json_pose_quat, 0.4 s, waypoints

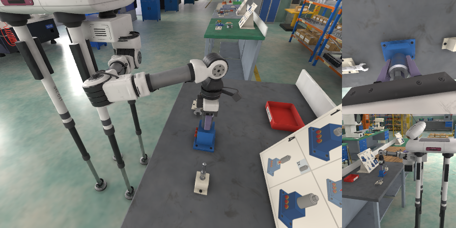R 650 -261 94, 0 0 -100, 10 -100 0, 39. Base. Camera 636 -769 520, -19 77 -61, 97 22 -3
{"arm": {"position": [0.650, -0.261, 0.094], "rotation": [0.002, 0.999, 0.048, 0.002], "gripper": 0.039}, "base": [0.000, 0.000, 0.000]}

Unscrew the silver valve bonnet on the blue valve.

{"arm": {"position": [0.650, -0.259, 0.093], "rotation": [0.000, 0.999, 0.046, -0.002], "gripper": 0.049}}
